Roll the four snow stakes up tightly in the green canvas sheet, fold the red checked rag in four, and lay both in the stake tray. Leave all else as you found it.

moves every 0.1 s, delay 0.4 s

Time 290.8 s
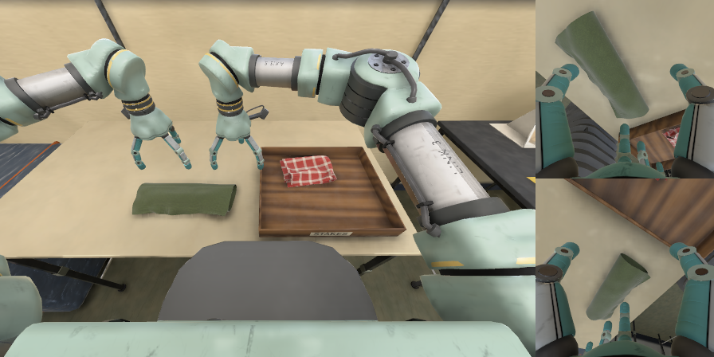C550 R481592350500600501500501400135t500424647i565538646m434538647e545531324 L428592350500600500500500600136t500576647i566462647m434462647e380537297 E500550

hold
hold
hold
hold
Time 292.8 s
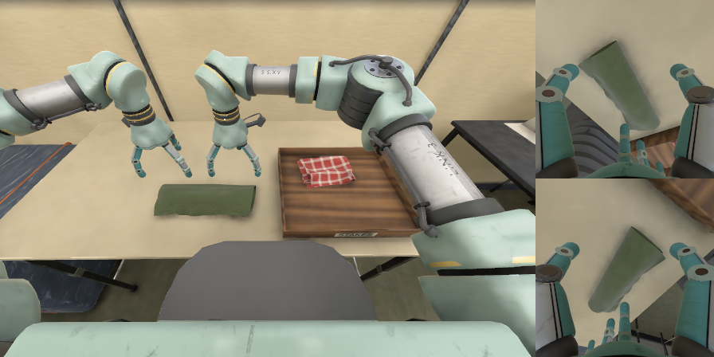C551 R477596345500600501499501400135t500424647i565538646m434538647e545534325 L428596344500600500500500600136t500576647i566462647m434462647e378540294 E500550

hold
hold
hold
L501499499
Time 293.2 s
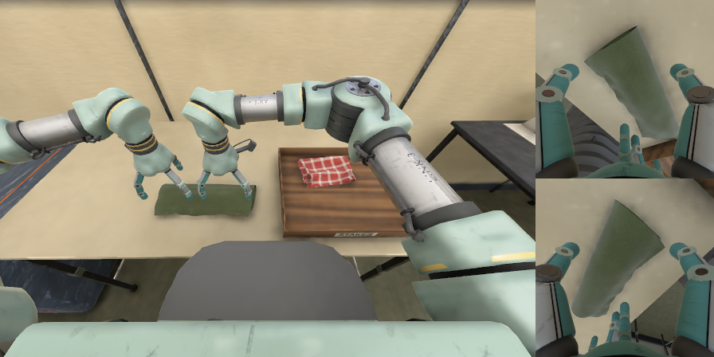C550 R472608333501600501499501400135t500424647i565538646m434538647e541542325 L429608333500600500502500600136t500576647i566462647m434462647e374547289 E500550

hold
hold
hold
R501505499 L501504499
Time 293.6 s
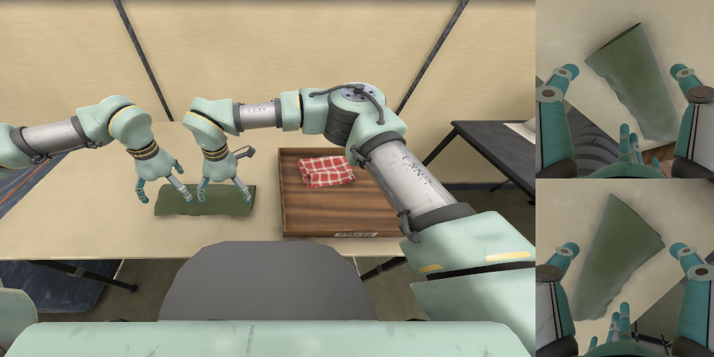C550 R471609332500600500499500400135t500424647i565538646m434538647e541543325 L429609333500600500501500600136t500576647i566462647m434462647e374548289 E500550

R501511499 L501511499
R501521499 L501520499
R501527499 L501527499
R501532499 L502532499
R501533499t500505500i496498500m504498500 L502533499t500496500i496502500m504502500
R501529498t500513500i489494500m510494500 L502529499t500488500i490506500m510506500
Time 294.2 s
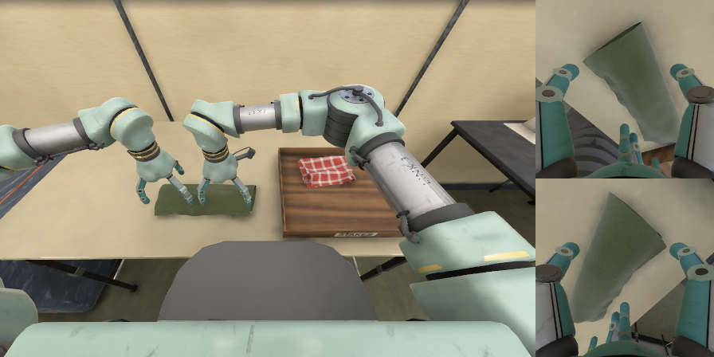C550 R471612332500600500499500400135t500424647i565538646m434538647e541545326 L429612333500600500502500600136t500576647i566462647m434462647e374549289 E500550

R501523498i490494500m510494500 L501523498i490506500m510506500
R501514499t500508500i490494500m510494500 L501514499t500492500i490506500m510506500
Rt500504500i489494500m510494500 Lt500495500i490506500m510506500
R502502501t500504500i489494500m510494500 L501502500t500495500i490506500m510506500
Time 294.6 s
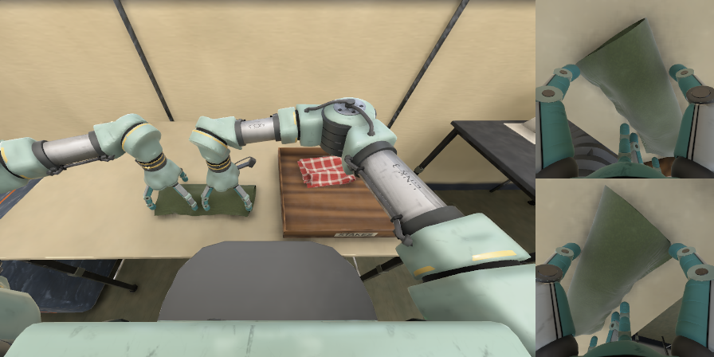C550 R471621332501600500499500400129t500427647i563536647m437536647e540550326 L429621333500600499502501600131t500573647i563463647m437463647e374553289 E500550

Rt500506500i490494500m510494500 L501500501t500494499i490506500m510506500
R501500502t500508500i490494500m510494500 L501499502t500492499i490506500m511506500
R501500502t500509500i490494500m510494500 L501499502t500491500i490506500m510506500
R501500502t500509500i490494500m510494500 L501499502t500490500i490506500m510506500
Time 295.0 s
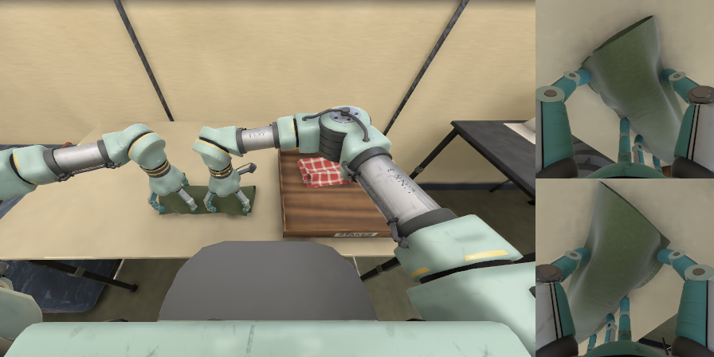C550 R471625332500600501499501400098t500439647i547528647m451528647e540554325 L429626333500600500502500600101t500562647i549472647m451472647e375556290 E500550

R501500502t500509500i490494500m510494500 L501499502t500490500i490506500m510506500
R501500502t500511500i490494500m511494500 L500499502t500490500i489506500m510506500
R501500502t500512500i491495500m500500499 L500500503t500488500i489506500m510507500
R502500502t500500499i495497499m499500499 L500500503t500488500i495503500m500501500
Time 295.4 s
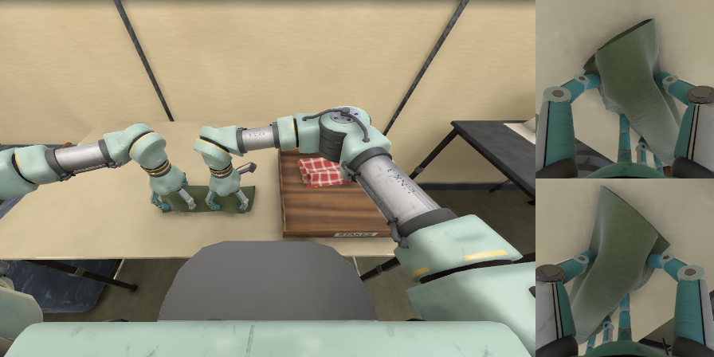C550 R471626333500600501499501400079t500447647i537522647m459523647e540554326 L429626334500600500502500600082t500555646i539477647m459476647e375556290 E500550

R502500502t500501499i498497499m501498499 L500500503t500501500i496503500
R501500503t500506499i495495498m508494499 L500500502t500495499i494505498m508506498
R501500503t500512498i490492496m514491497 L500500502t500491498i489508495m514510496
R501500503t500514498i486490495m517489496 L501500503t500486498i486510494m518512495
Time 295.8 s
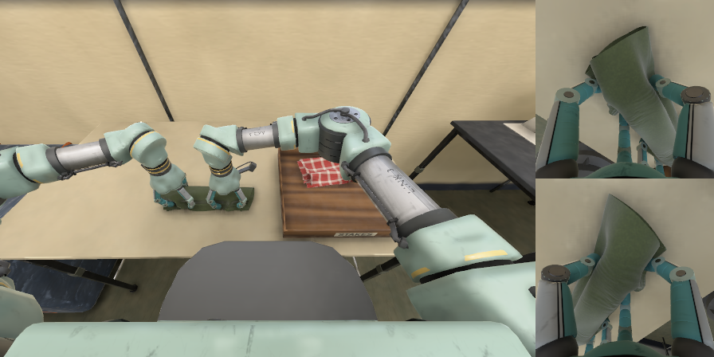C550 R471625334500600500499500400067t500454647i528518647m461524647e540554326 L429625335500600500502500600063t500545647i527483647m465478648e375556291 E500550

R501500503500500500500t500513498 L501500503t500487498
Rt500513498m514492497 L501500503t500487498i490509496m513509496
R502500503t500514498i492490496m513492497 L500500503t500486497
L500500503
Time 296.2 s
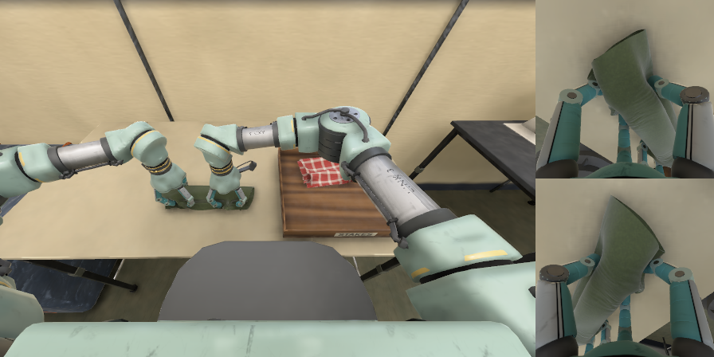C550 R471625335500600500498500400060t500455646i523517645m465520646e540554326 L429626336500600500502500600055t500545646i521485645m470481646e376556291 E500550

R501500503t500515497i492489496m510493497 L500500503i492509496m511510497
R501501503 L500500503
R501501503
L500500503t500486498m511510496
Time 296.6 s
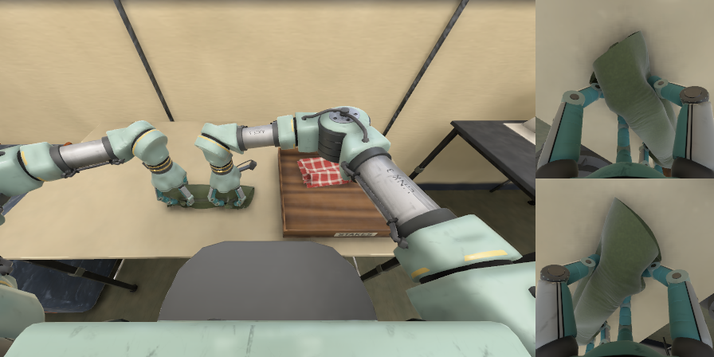C550 R471625336500600500498500400053t500456646i519518645m472518645e540554326 L429626336501600499501501600051t500544646i518485645m473481645e376556292 E500550

R501500502
hold
R501500502 L501500501
hold
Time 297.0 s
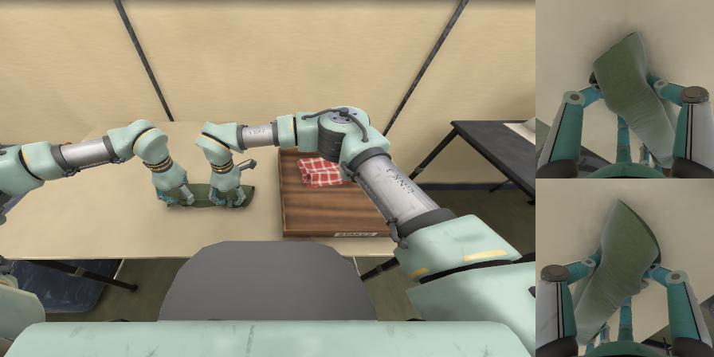C550 R471626337500600500498500400051t500456646i516518644m474518645e539554326 L429626337501600500501500600050t500544646i517485645m474481646e376556292 E500550

hold
hold
Ri495488497
hold
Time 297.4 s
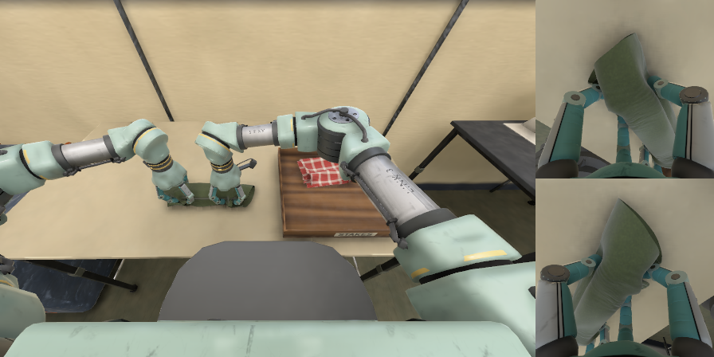C550 R471626337500600500498500400051t500456646i516518644m474518645e539554326 L429626338501600500501500600050t500544647i516485644m474481645e376556292 E500550

R502500499
Rt500515498
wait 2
R501497499 L500496499
R501492499t500516497 L500492499
R501483499 L500483499
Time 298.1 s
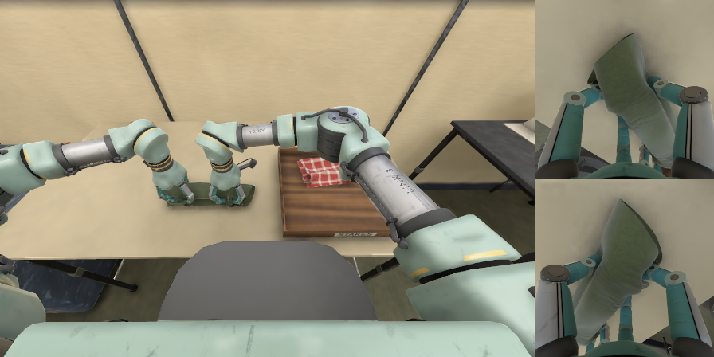C550 R471626337500600500498500400050t500456647i514518644m474518645e539554326 L429626338501600500501500600049t500544647i516485644m474481645e377556292 E500550

R501475499 L500475499
R501470499 L500469499i494509496
R501468498t500515497i496490497m507493498 L500467498t500486497i493509496m508508497
R501470499t500515497i495490497 L500470499t500486497
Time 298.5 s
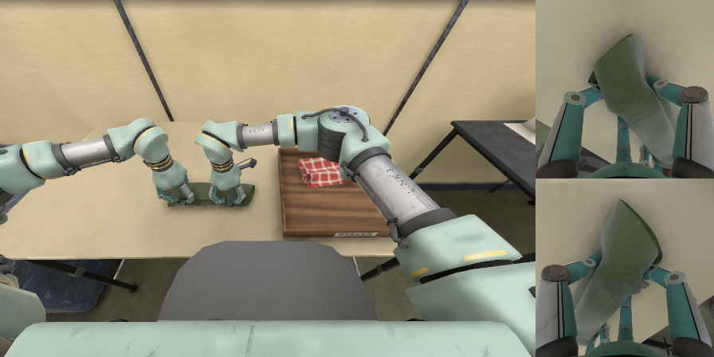C550 R471625337500600500498500400050t500456647i514518644m474518645e539553326 L429625338500600500501500600049t500544647i516485644m475482645e376556292 E500550

R501475498t500512498i493491497m508493498 L500476498t500488498i493509497m507507498
R501484498t500507498i494495498m506496498 L501485499t500493499i494505499m506504499
R501491499t500507499i494495499m506496499 L501491499t500494499i495504499m505503499
Lt500495499
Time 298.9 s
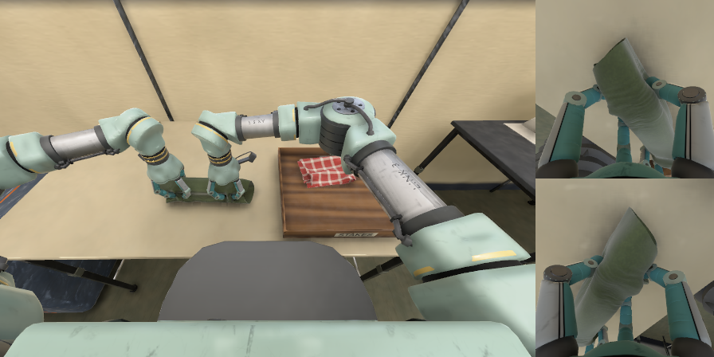C551 R471617337500600500498500400034t500467645i513510643m479514644e540547325 L429616338500600500501500600032t500534645i512490643m481488643e376551292 E500550

Rm503498500 L501497499t500497501i499502501m501500501
Rt500505499i498497499m501499500 Lt500500501i501500502m499499502
Rt500504499i500498500m499500500 Lt500501501i502500502m498498502
Rt500503500i501498501m498501501 Li502500502m498499502
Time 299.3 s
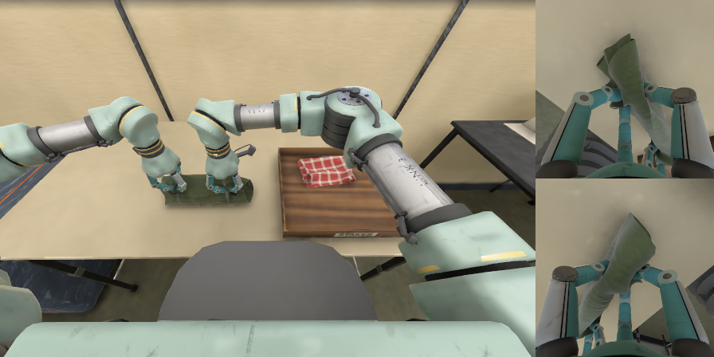C550 R471612337500600500498500400024t500472645i509507642m483510643e540545325 L429612338500600500502500600018t500527644i507495642m487492642e376549292 E500550

R501498499t500502500i502499501m498501501 Lt500501501i502499502m498499502
Rt500501500i502499501m498501501 Lm498499501
Rm498501501 Li501500501
hold
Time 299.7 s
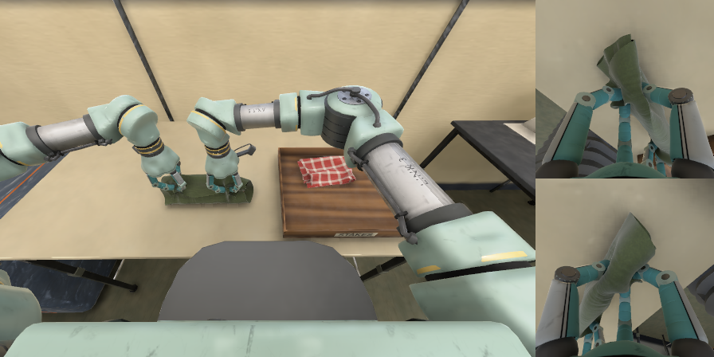C550 R471612337500600500498500400024t500472646i509508644m482510644e540544325 L429612338500600500502500600019t500526645i508495644m486491644e376549292 E500550

Ri501499500m498501501
Rt500501500 Li501500500m499499501
hold
Ri501499500
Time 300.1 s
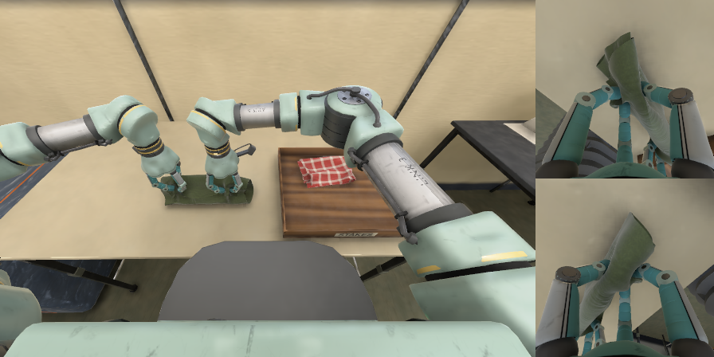C550 R471612337500600500498500400027t500471646i511508645m481512645e540544325 L429612338500600500502500600023t500528646i510494645m484490645e376549292 E500550

hold
hold
hold
hold
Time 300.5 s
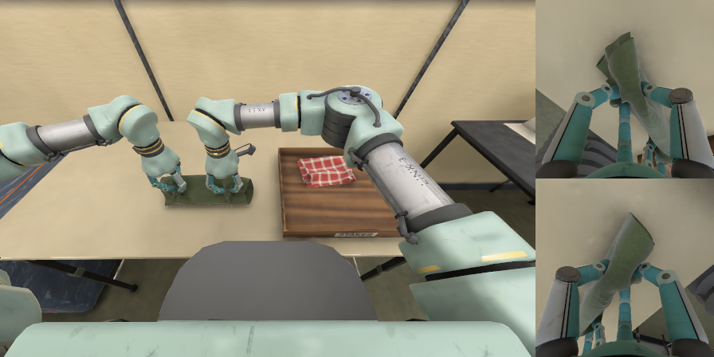C550 R471612337500600500498500400030t500471647i513508646m479512646e540544325 L429612338500600500501500600024t500528646i511493646m483490646e376549292 E500550

Rt500502499i498498499m501499499 Lt500498499i498501499m502501499
Rt500506498i494496497m506496498 Lt500495498i494504497m506504497
Rt500510497i489493495m511494496 Lt500491497i490507494m511506495
Rt500511496i488492493m511494495 Lt500491497i489507494m511506495
Rm509495496 Lt500492498m508505496
Rt500511496i491492494 Lt500494498i492505495
Li493504496m507503497
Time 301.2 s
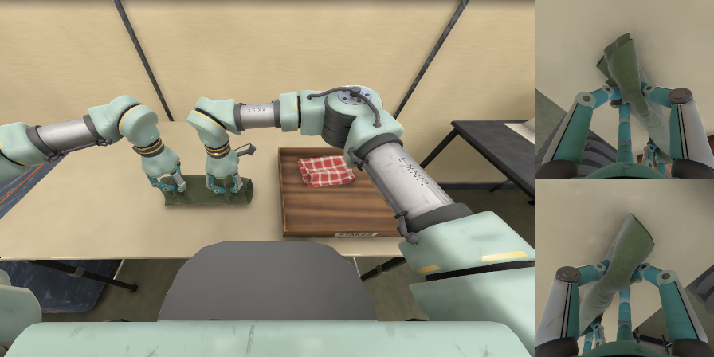C550 R471612337500600500498500400025t500473646i511508645m482510645e540544325 L429612338500600500501500600018t500525645i508495644m486492644e376549292 E500550

Lt500495499i492504496m509503497
Lm509503496
Rm507495496 Lt500496499i491504496
R501496499 L501497499t500495498i490504495m510503495
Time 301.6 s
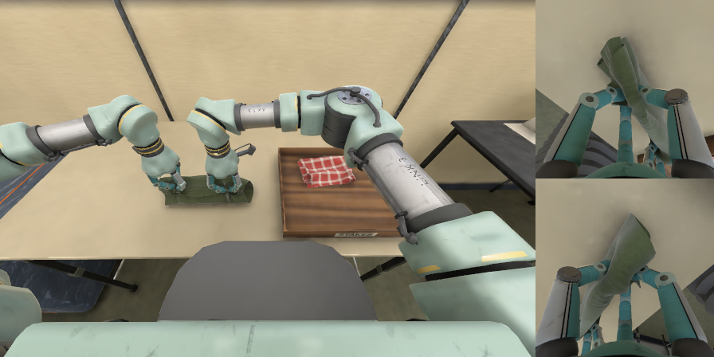C550 R471612337500600500498500400021t500473646i506508644m485510644e540544325 L429612338500600500501500600009t500519644i505498643m488495643e376549292 E500550

R501493499i494492496 L501493499
R501488499t500507498i494494497m507496497 L501488499
R501482499 L501482499m511503495
R501477499i493495496m508497497 L501477499
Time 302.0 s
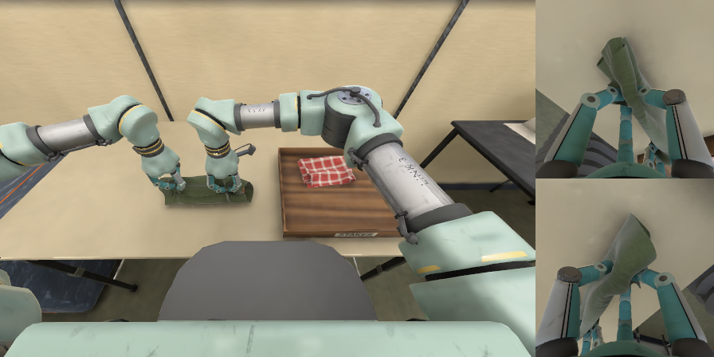C550 R471612337500600500498500400016t500476645i505506643m486508643e540544325 L429612338500600500502500600007t500518644i504499643m488496644e376549292 E500550

R502473498t500506498i493495496m508497497 L501474499
R501473498t500507498 L501474499
R501478499i492495495m509497496 L501478499t500495498
R501484499i492494495 L501483499
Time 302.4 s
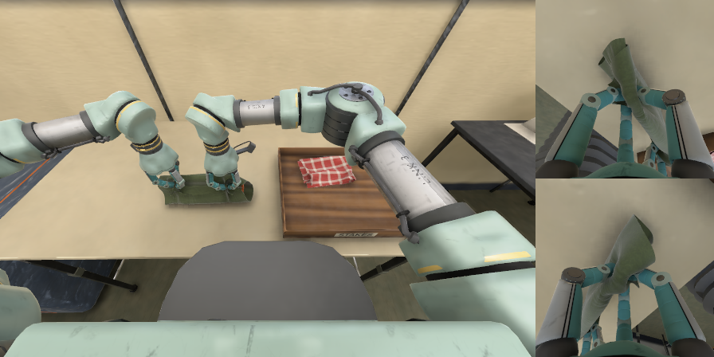C551 R471608337500600500499500400011t500480644i504504643m486506643e540542325 L429608338500600500501500600006t500517644i504499644m488496644e376547291 E500550

Rt500507498m510496496 Li490504494
Ri491494495
Rt500507497
Rt500508497i490493494m511496495
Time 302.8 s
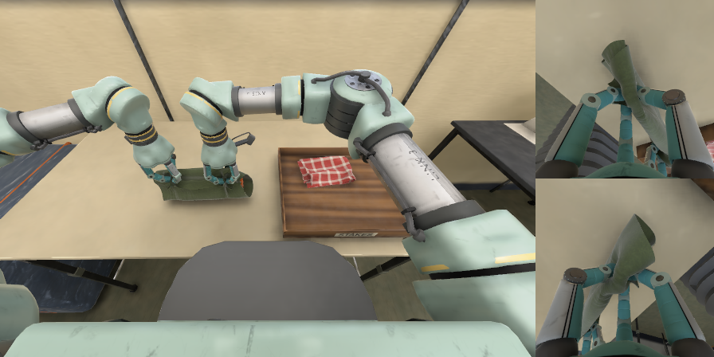C550 R471602337500600500498500400010t500481645i504504643m486506644e540538325 L429602338500600500501500600006t500517644i504499644m488496644e376544291 E500550

hold
Rm511495495
hold
Rt500508496i489493493
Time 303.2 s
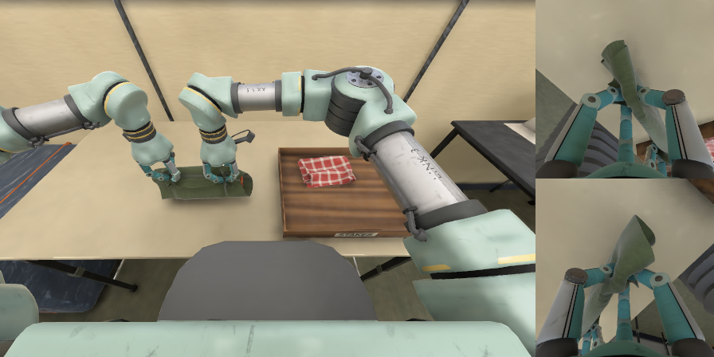C550 R471601337500600500498500400009t500482645i504503644m487506645e540537324 L429601338500600500501500600006t500517644i504499644m488496644e376543291 E500550

Rt500509496
Rm512495494
hold
R502497498 L501497499
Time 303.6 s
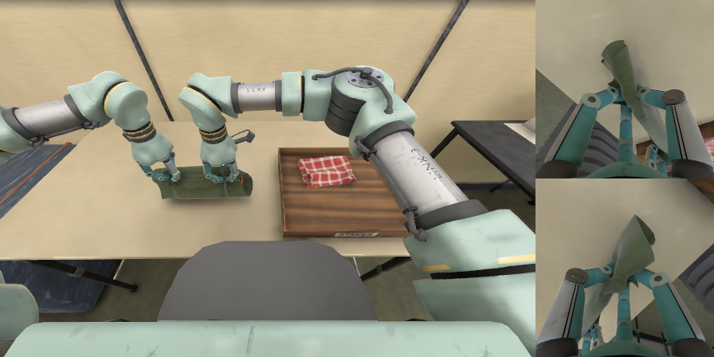C550 R471601337500600500498500400009t500482646i504503644m487506645e540537324 L429601338500600500502500600006t500517644i504499644m488496644e376543291 E500550

R505494498 L504494498
R509490498 L508490498
R517482497 L516482497
R525476496 L525476496
R536473495e535486501 L536473495
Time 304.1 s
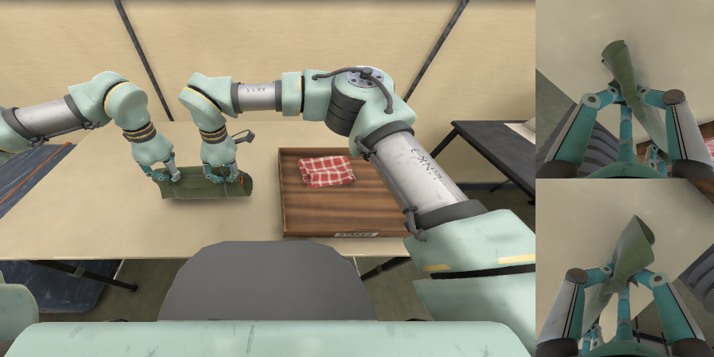C550 R471601337500600500499500400009t500482645i504503645m487506645e540537324 L429601338500600500502500600006t500517644i504499644m488496644e376543291 E500550

R546475493e545488501 L546475493
R557481492 L557481492
R565487491 L565487491
R570492491 L570493490
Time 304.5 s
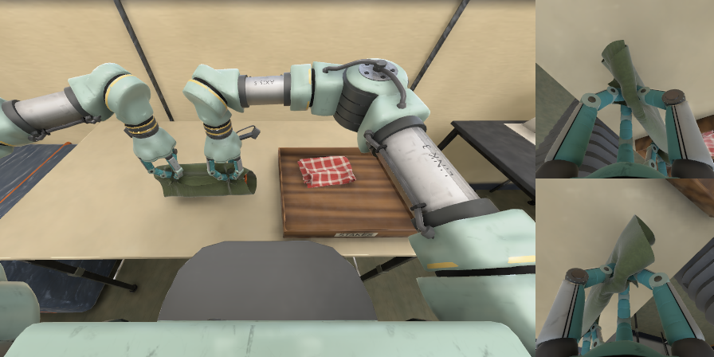C550 R477595337500600500498500400009t500482645i504503645m487506645e547533325 L435595337500600500501500600006t500517644i504499644m488496644e379540294 E500550

R573496490 L572496489
R573498490 L573498489
R574498490 L574498489
R574498489499499500500 L574498489500499500500
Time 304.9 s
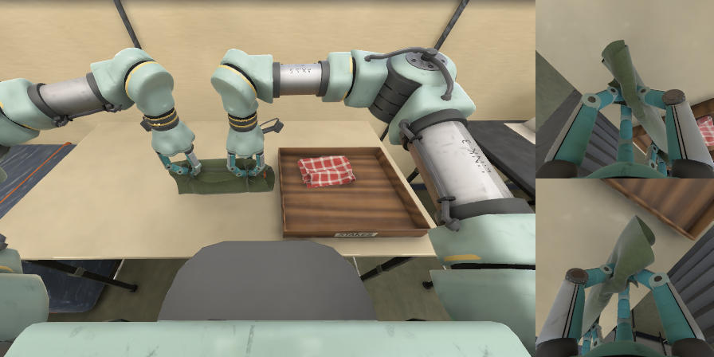C550 R494591335500600501498501400009t500482645i504503645m487506645e564530324 L452591335500600500502500600006t500517644i504499644m488496644e389538304 E500550

R574498490 L574498489
R574498489 L574498489
R574499490 L574499489
R574499490 L574499489
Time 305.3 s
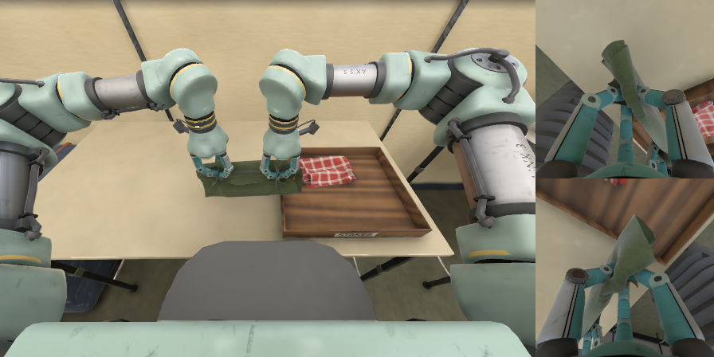C551 R515591332500600500499500400009t500482645i504503645m487506645e585530320 L473591332500600500501500600006t500517644i504499644m488496644e405538316 E500550

R573499490 L573499489
R573498490 L573499489
R572498490 L572499489
R569501490500499499500 L569501489
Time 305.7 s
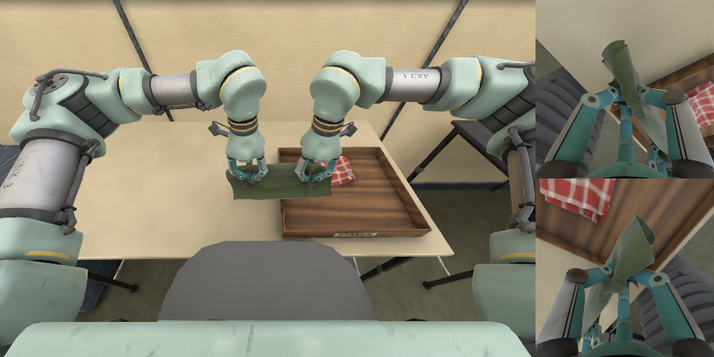C551 R537591329500600500499500400009t500482645i504503645m487506645e605530310 L494591330499600499501501600006t500517644i504499644m488496644e425538323 E500550

R565504490 L565504490501499499500
R558510491 L558510491
R551515492 L550516492
R542521493 L541521494
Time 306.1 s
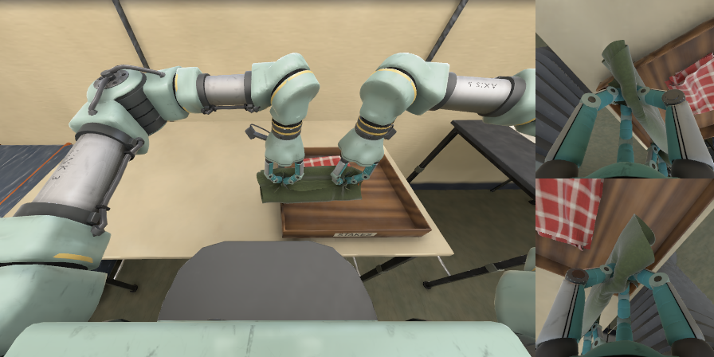C550 R558591327499600500499500400009t500482645i504503645m487506645e622532296 L516591327499600499501501600006t500517644i504499644m488496644e446538326 E500550

R533524495 L533525495
R523527496 L523527496
R515526497 L515527497
R508525498501500499500 L508525497501500500500
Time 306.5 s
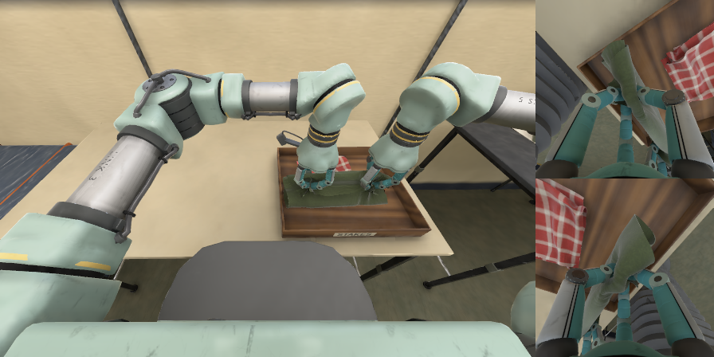C550 R573594325500600500500500400009t500482645i504503645m487506645e630534286 L531594325500600500500500600006t500517644i504499644m488496644e459539326 E500550

R503522497502500499500 L503522497502500500500
R501519497505500500500 L501519496504500500500
R500517496507500500500 L499517496506500500500
R500514495510500500500 L499515494510500500500
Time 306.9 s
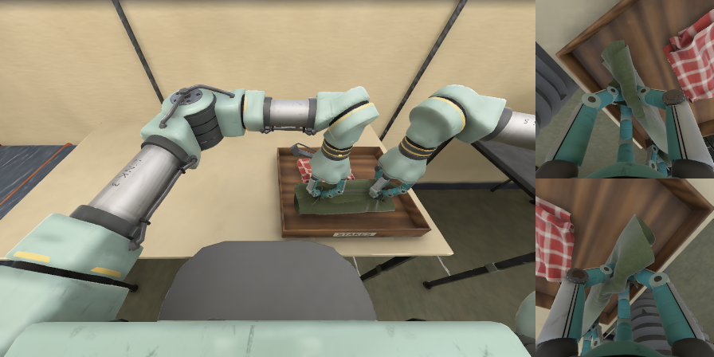C550 R581602324500600500500500400009t500482645i504503645m487506645e634539280 L538602324500600500500500600006t500517644i504499644m488496644e467545324 E500550

R499513493512500500500 L499513493512500500500
R499511491515500500500 L499512491515500500500
R499511490516500500500 L499511491516500499500
R499511489515500500500 L499510490516501500500
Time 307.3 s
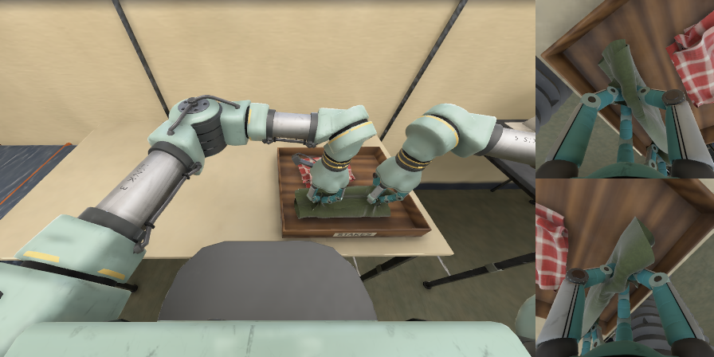C550 R582609324500600504500504400009t500482645i504503645m487506645e636543278 L539609324500600504500496600006t500517644i504499644m488496644e469549324 E500550

R499510490513500500500 L499508491514500500500
R499507491511500500500 L499506492511500500500
R499506492507500500500 L499505493508500500500t500495498i490504495
R499505494504500500500 Lt500498500i494501498m507501498
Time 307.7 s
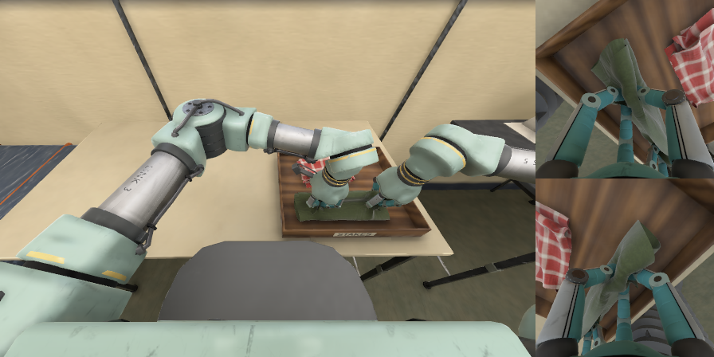C550 R582612323501598519500519402008t500483645i504503645m487505645e639546273 L539612322500598519500481598006t500517644i504499644m488496644e470549324 E500550

Ri490494494m511496495 Lt500500501i496500499m505499499
Rm512497495 Lt500498500i494501498m507501498
Lt500496499i492502497m508502497
Lt500495498i491503495m510503496
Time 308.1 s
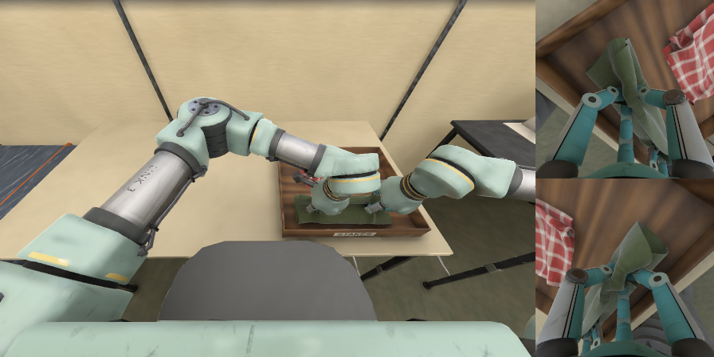C550 R582614321500595530500530405008t500482645i504502644m487504645e641548268 L539614321500595530500470595007t500517644i504500644m488497644e473548324 E500550

Lt500494497i490504494m511504495
Rt500508497m511498496 Lt500495498
R500502498498500500500t500495500i505504501m499505500 L499499499499500500500t500507501i505495501m498496500
R500501497497500500500t500474503i530518505m477517504 L499498499498500500500t500527503i530481504m476483503
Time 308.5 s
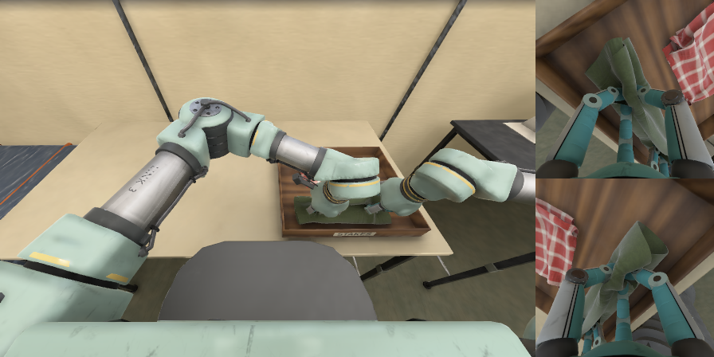C550 R582614321500595532500532405008t500482645i504501644m487504644e641549267 L539615320500595531500469595007t500517645i504499645m488496645e473549324 E500550

R500500496495500500500t500465501i542525503m465524502 L499498497496500500500t500536502i540475503m463476502
R499497495494500500500t500469499i543525499m464522500 L499496496494500500500t500531499i538477500m466480500
R499495495493500500500t500483498i524514497m480512498 L499495494493500500500t500517498
R498494494492500500500i510506498 L499495494492500500500t500506499
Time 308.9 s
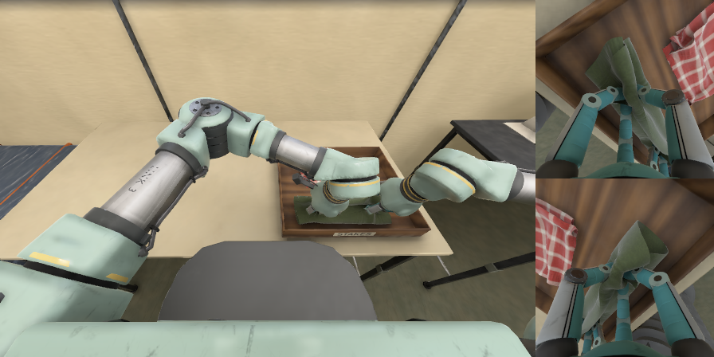C550 R582614321500595531500531405014t500478646i506503645m485506645e641549267 L539615320500595531500469595013t500522646i507497645m487494645e473549324 E500550

R499494494491500500500i502501500m499501500 L499496494491500500500
R499495494490500500500 L499497493489500500500
R499496493488500500500 L500497493488500499500
R499497492487500500500 L500497492487500499500
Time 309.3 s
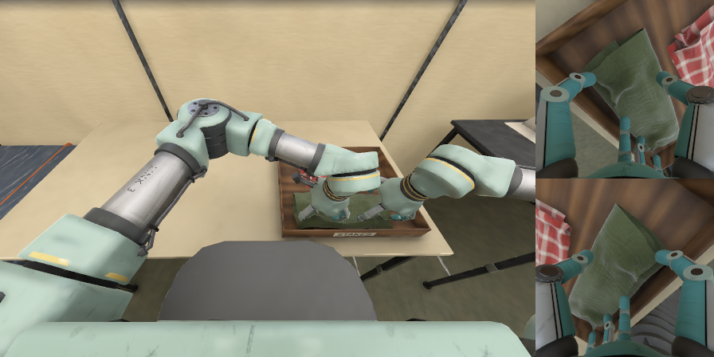C550 R582614319500597524500524403100t500442646i550529646m449529646e641548268 L539614319500597524500476597098t500558646i549472647m450471647e472549324 E500550

R499497492487500500500 L499497492487500499500e495514501
R499496492487500500500 L499496492487500500500
R499496492487500500500 L499497492487500500500
R499496491487500500500 L499496491487500500500
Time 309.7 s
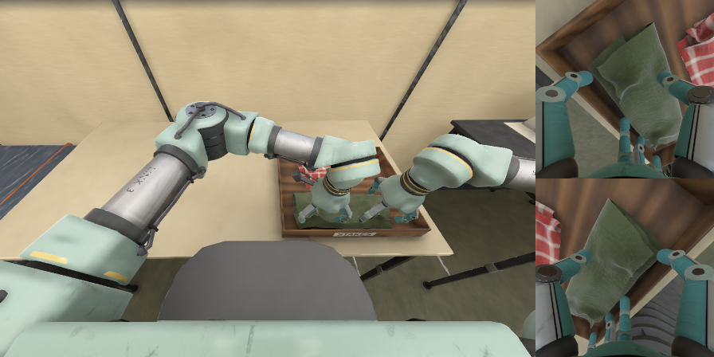C550 R582613317500599515500515401100t500442646i550529647m450529647e640547270 L539614317500599514500486599100t500558646i550471647m449471646e471551324 E500550

R499496491487500500500e495493511 L499496491487500500500
R499496491488500500500 L499496491488500500500
R499495491488500500500 L499496491488500500500
R498495491489500500500 L499496491489500500500
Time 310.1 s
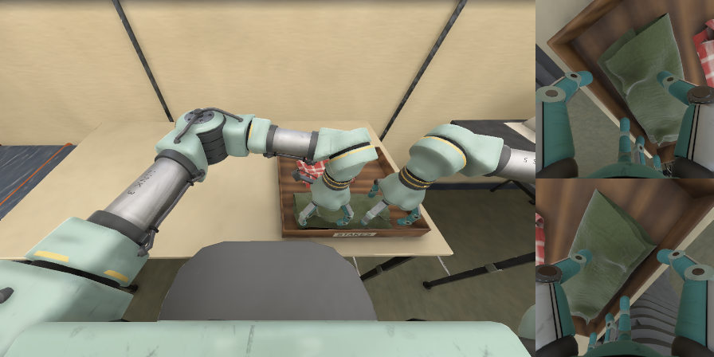C550 R582613315500600501500501400100t500442646i550529647m450529647e639546273 L539613315500600501500499600100t500558646i550471647m449471646e470554324 E500550

R499495491489500500500 L499495491489500500500
R499494492489500499500 L499494492489500500500
R499490495490500499500 L499490495490500500500
R499485498490500500500 L499485497490500500500
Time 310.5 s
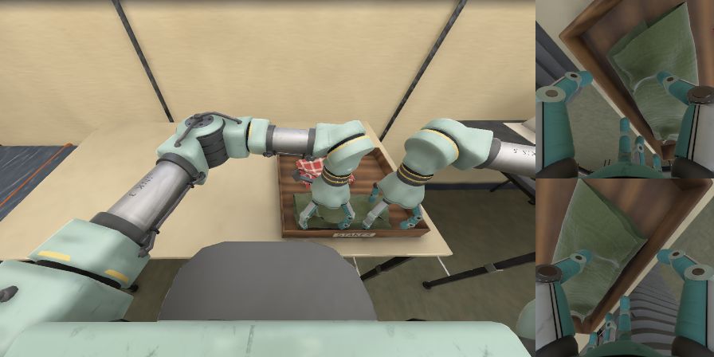C550 R582613312500599488500488401100t500442646i550529647m450529647e637545276 L539613312500599488500512599100t500558646i550471647m449471646e469557324 E500550

R499479501491500500500 L499480501491500500500
R499475503491500500500 L499475503491500500500
R499474506492500500500 L499474506492500499500
R498475508492500500500 L499475508492500499500
